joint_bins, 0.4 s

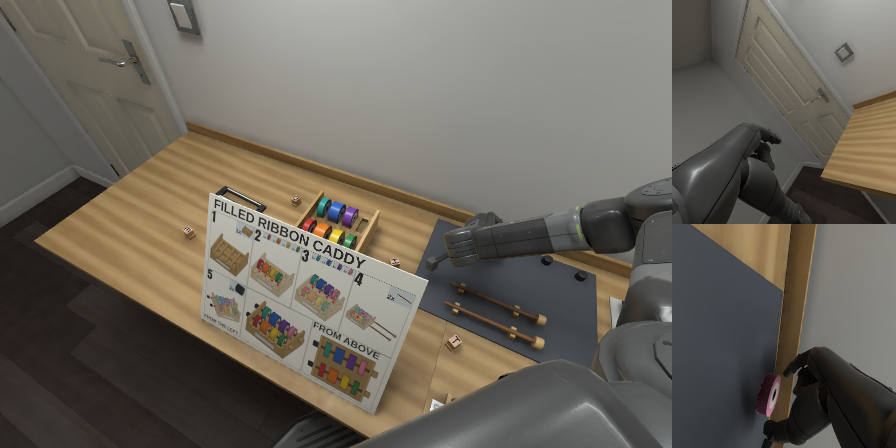R joints 64 65 -114 94 11 -80 72, 364 -570 34, -27 -75 -60, 94 -34 0, 43, tips 15 7 124, 15 87 126, 7 43 74, -10 40 66, -21 39 60. L joints -6 48 40 115 62 -58 -5, 438 499 335, 57 0 -82, -82 0 -57, 72, tips 15 12 123, 15 -105 124, 6 -44 74, -10 -40 66, -22 -39 60. Torso joints 381. Base. Head -20 50. Camera 63 -26 668, 60 -22 -77, -34 -94 0

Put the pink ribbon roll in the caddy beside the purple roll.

123 124 128 121 127 130 132 96 128 132 128 128 125 128 128 128 128 128 128 128 128 128 128 128 128 128 128 128 128 128 190 128 128 128 128 128 128 128 128 128 128 128 128 128 128 128 128 128 128 128 128 128
